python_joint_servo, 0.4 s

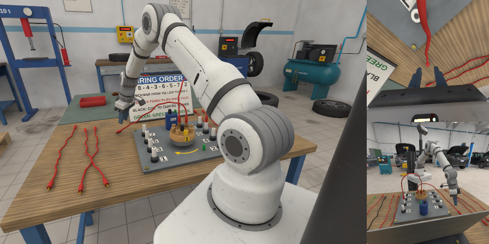R joints 16 52 77 14 34 132, 755 -170 95, 32 5 -95, -35 93 -7, 32. Torso joints 527. Base. Camera -31 344 475, 56 -72 -40, -79 -61 0
arm.servo_j([0.283, 0.910, 1.349, 0.250, 0.594, 2.301])
arm.gripper.move(0.032)
torso.move(0.527)
base.move(0.000, 0.000, 0.000)

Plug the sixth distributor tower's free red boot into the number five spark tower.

arm.servo_j([0.282, 0.985, 1.271, 0.328, 0.582, 2.367])
base.move(0.000, 0.000, -0.001)
